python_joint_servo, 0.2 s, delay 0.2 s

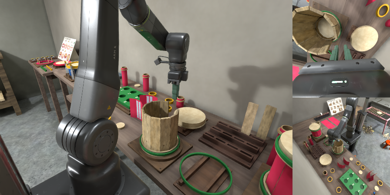R joints -16 25 95 0 59 81, 484 52 1075, 0 0 -100, 90 43 0, 17. Torso joints 536. Base. Camera -60 -371 1401, 59 67 -44, 74 -67 -2
arm.servo_j([-0.275, 0.444, 1.666, -0.004, 1.034, 1.409])
arm.gripper.move(0.017)
torso.move(0.536)
base.move(0.000, 0.000, 0.000)

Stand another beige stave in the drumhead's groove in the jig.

arm.servo_j([-0.056, 0.607, 1.413, -0.007, 1.118, 1.358])
